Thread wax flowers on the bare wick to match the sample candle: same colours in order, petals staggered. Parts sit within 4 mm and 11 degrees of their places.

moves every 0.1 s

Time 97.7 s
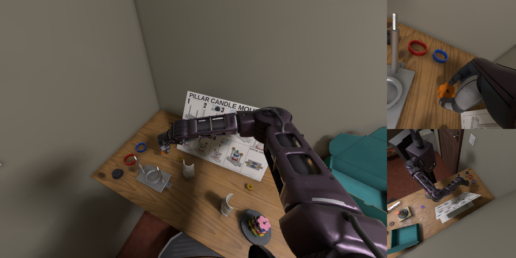C546 R468621337487598488432500574014t513520604i514556605m506537556r492534550l483533545e555563315

R516452506500513500500m500500498r500500498l500501498
R513459505500512499500
R510468503500509499500
R506481501500505500500m500501499r500501499l500501499
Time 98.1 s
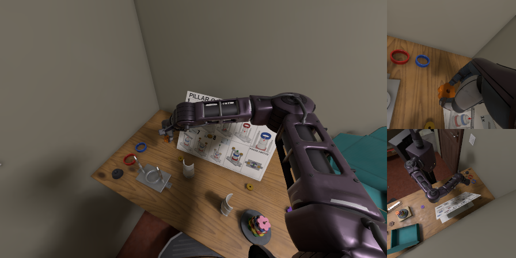C546 R474604339485598490445500584014t513520604i513556605m506537554r492534549l482534544e560552315

R502492500500502500500
hold
hold
Rr499501499l500501500
hold
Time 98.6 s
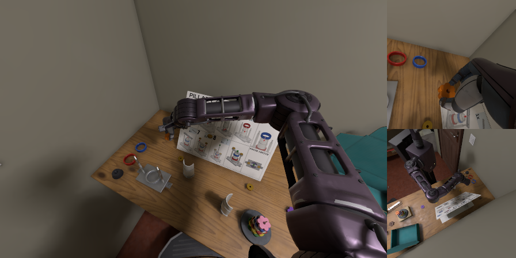C546 R475602339485598491447500585015t513520604i513556605m506538553r492535548l482534543e561551314

B497499497
B490496488
B478492475
R501497496 B467488463
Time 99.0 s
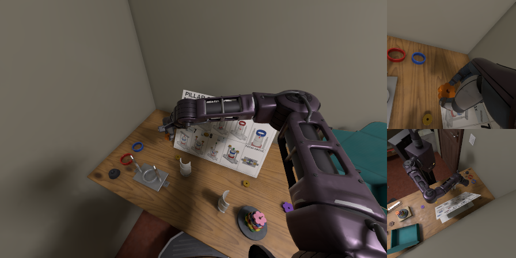C547 R475603338485598490447501585015t513520604i513556605m506538553r491536547l482535543e562551312

B457485452
B449483443
B443481437
B441480434
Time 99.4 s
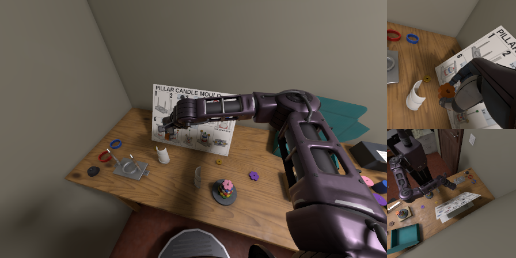C546 R474602339485598491447500585015t513520604i513556605m506538553r491536547l482535543e561551314

B440480433
B441481433
B445482438
B451484445
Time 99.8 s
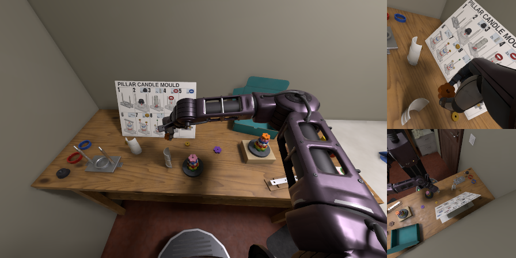C546 R474602340485598491447500585015t513520604i513556605m506538553r491536547l482535543e560551315

B459486454
B469489464
B479492476
B491496489
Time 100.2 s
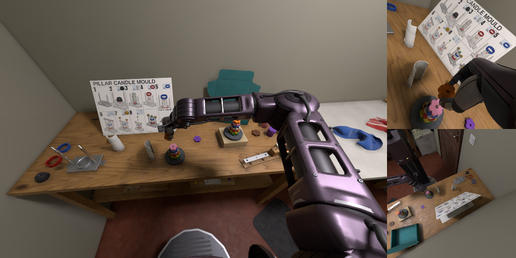C546 R474602340485598491447500585015t513520604i513556605m506538553r491536547l482535543e559551316

hold
hold
hold
hold
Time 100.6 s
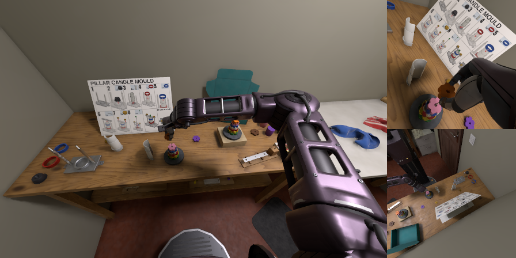C546 R474602339485598490447500585015t513520604i513556605m506538553r491536547l482535543e561551314

hold
hold
hold
R500508500500498500500
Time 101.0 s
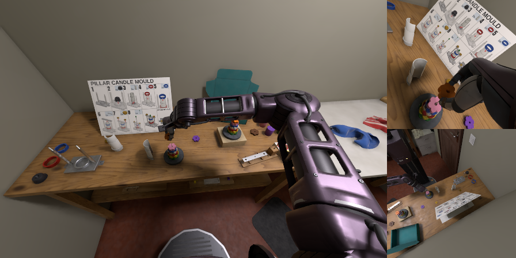C546 R474602339485598491447500585015t513520604i513556605m506538553r491536547l482535543e560551314

R501515500500495500500
R502519500500494500500
R502517500500495500500
R501511500
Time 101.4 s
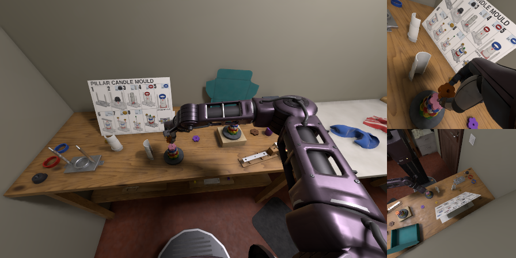C546 R475609340486598489441500581015t513520604i513556605m506538553r491536547l482535543e562555314

hold
hold
hold
hold
R499501499500499500500
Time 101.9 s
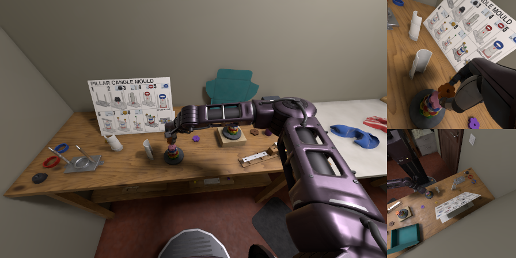C546 R476610340486598489441500580015t513520604i513556605m506538553r491536547l482535543e562556314

R499504498500498500500
R499507498500498500500
R499509499
R499511499
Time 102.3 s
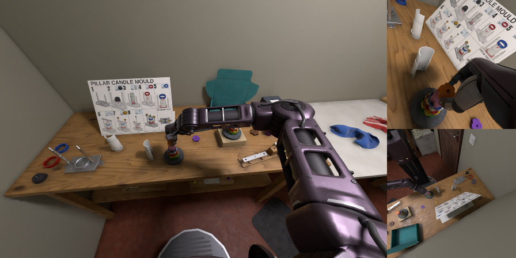C546 R476613340486598489439500579015t513520604i513556605m506538553r491536547l482535543e562557314

R499512499
R499512499
R499511499
R499508499
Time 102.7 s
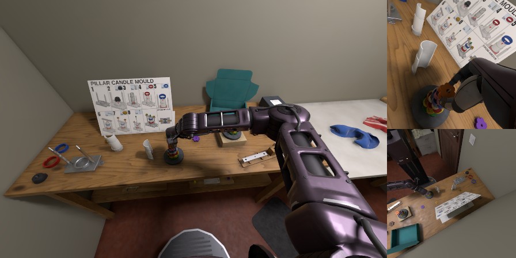C546 R476618340486598489439500579015t513520604i513556605m506538553r491536547l482535543e561561314

R499503499
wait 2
Rt501507499i501493499
Rt499500500i500499500
Rt500498500i500502500
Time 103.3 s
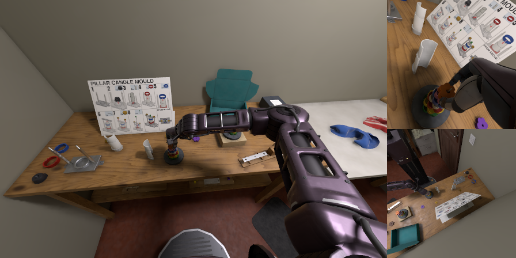C546 R476618340486598489439500579016t513519605i513557606m506538553r491536547l482535543e561561314

Rt500496500i500504500
Rt500490500i500512500m500499502r500500501l500500501
Rt500487500i500515500m500499505r501498503l500500503
Rt500492500i500511500r500499505l500499503
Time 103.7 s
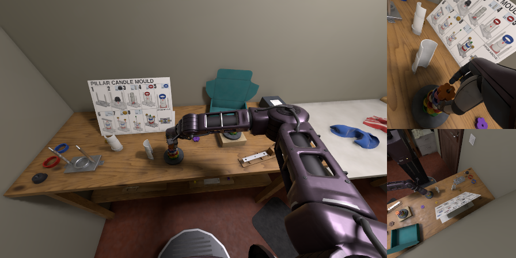C546 R476618340486598489439500579029t513510605i512567606m506537555r491535548l481535544e561561314

Ri500504500m499500505r500499503l501498505
Rm499500505
Rr500501503l500499502
R499493499l500500501
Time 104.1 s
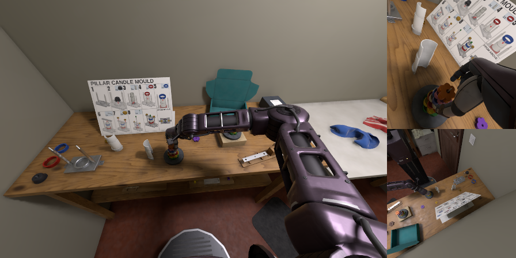C546 R476618340486598489439500579035t513507605i512571606m505537561r491534552l482533548e561561314

R499482499l500500501
R501468496r500500501
R504456490
R509450482r500499501l500500501
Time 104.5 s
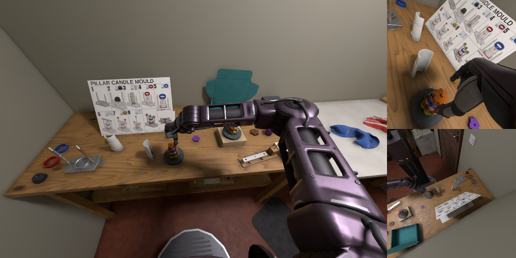C546 R476607338486598489439500579035t513507605i512571606m505537562r492535554l482533549e563554313

R515451474
R516460472
R514470476e517477490
R508482485e510486494
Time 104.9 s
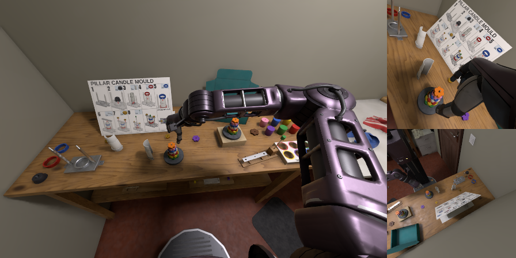C546 R483590329486598489439500579035t513507605i512571606m505537562r492534555l482533550e571544310

R503492493e505494497
hold
hold
hold
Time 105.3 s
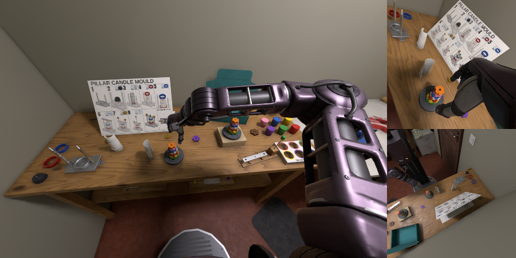C546 R484588327486598489439500579035t513507605i512571606m505537562r492534555l482533550e572542309

hold
hold
hold
hold
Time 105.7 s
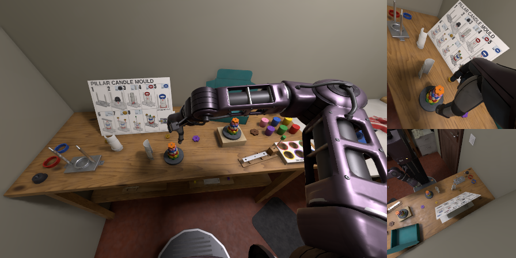C546 R484588327486598489439500579035t513507605i512571606m505537562r492534555l482533550e572542309

hold
hold
